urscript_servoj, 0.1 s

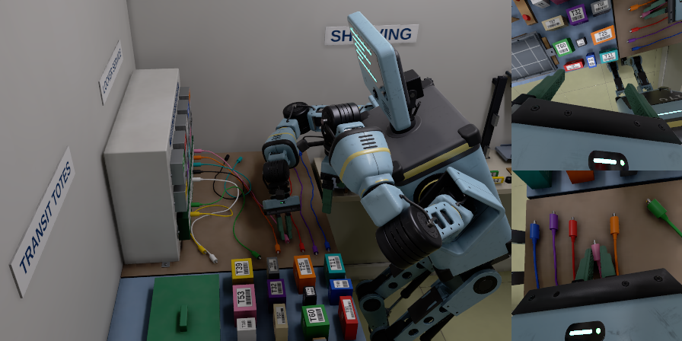R joints 106 37 -93 110 95 -52 -32, 437 -23 16, -9 58 -81, 99 16 0, 13. L joints 149 49 -76 117 126 -111 49, 356 214 334, 0 0 -100, -48 -88 0, 110. Torso joints 380. Base. Camera 626 1227 1056, -6 -84 -53, -100 8 -1
servoj([1.8549, 0.6421, -1.6257, 1.9212, 1.6549, -0.9052, -0.5595]) # right
rq_move(224) # right
servoj([2.5977, 0.8567, -1.3308, 2.0506, 2.2069, -1.9307, 0.8603]) # left
rq_move(0) # left
set_torso([0.380])
set_base([0.000, 0.000, 0.0000])

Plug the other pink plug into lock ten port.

servoj([1.9243, 0.6783, -1.6278, 1.9892, 1.6433, -0.8986, -0.4255]) # right
rq_move(255) # right
servoj([2.5985, 0.8566, -1.3302, 2.0520, 2.2080, -1.9305, 0.8619]) # left
set_base([0.000, 0.000, 0.0006])
